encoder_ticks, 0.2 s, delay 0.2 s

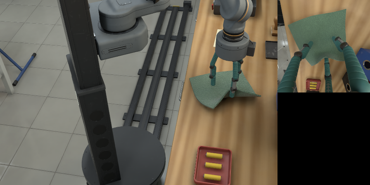R joints -4 74 34 101 -14 52 -17, 342 -351 935, 0 -1 -100, 92 38 0, 80. Torso joints 775. Base. Camera -178 -1196 1813, 17 71 -68, 95 -30 -7
2006,2895,2436,3195,1889,2639,1858,80,775,0,0,2048

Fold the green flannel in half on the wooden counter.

2027,2881,2450,3173,1886,2649,1843,33,775,0,0,2048
